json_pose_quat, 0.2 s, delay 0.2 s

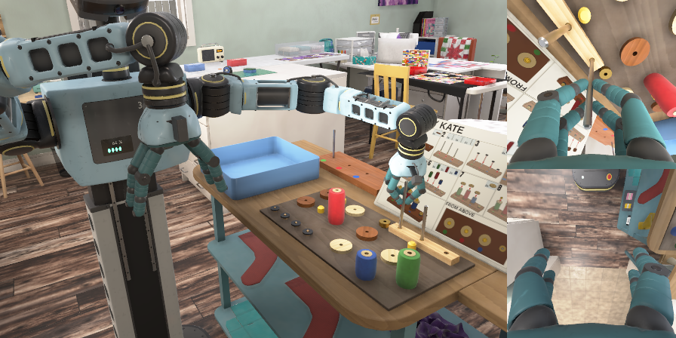R 508 -43 1154, 0 0 -100, 0 100 0, 112, tips 19 -66 131, 19 66 131, -19 66 131, -19 -66 131. L 433 583 933, -21 16 -97, -61 -79 0, 3, tips 19 8 131, 19 -11 131, -19 -6 130, -19 6 130. Base. Camera 1049 -229 1408, -80 48 -37, 53 85 -5
{"right": {"position": [0.508, -0.043, 1.154], "rotation": [0.001, 0.000, -1.000, 0.001], "gripper": 0.112, "thumb": [0.019, -0.066, 0.131], "index": [0.019, 0.066, 0.131], "middle": [-0.019, 0.066, 0.131], "ring": [-0.019, -0.066, 0.131]}, "left": {"position": [0.433, 0.583, 0.933], "rotation": [0.042, -0.939, 0.317, 0.124], "gripper": 0.003, "thumb": [0.019, 0.008, 0.131], "index": [0.019, -0.011, 0.131], "middle": [-0.019, -0.006, 0.130], "ring": [-0.019, 0.006, 0.130]}, "base": [0.000, 0.000, 0.000]}

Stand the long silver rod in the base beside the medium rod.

{"right": {"rotation": [0.001, 0.000, -1.000, 0.000]}, "left": {"position": [0.434, 0.583, 0.945], "gripper": 0.000, "thumb": [0.019, -0.007, 0.123], "index": [0.019, 0.012, 0.118], "middle": [-0.019, 0.014, 0.119], "ring": [-0.019, -0.014, 0.119]}}
